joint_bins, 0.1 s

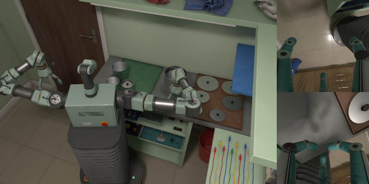R joints 77 110 -78 124 -119 105 -24, 226 -526 88, 0 1 -100, -99 -11 0, 27, tips 0 -22 132, 18 11 132, -19 11 133. L joints 120 80 -92 132 -117 136 -85, 294 369 211, 0 0 -100, 0 -100 0, 142, tips 0 82 147, 71 -41 147, -71 -41 147. Torso joints 306. Base. Camera -857 -299 1351, 68 2 -74, 0 -100 -3

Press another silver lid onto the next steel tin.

126 130 123 113 132 120 115 49 128 128 128 128 128 128 128 128 128 128 128 128 128 128 128 128 255 128 128 128 128 128 128 128 128 128 128 128 128 128
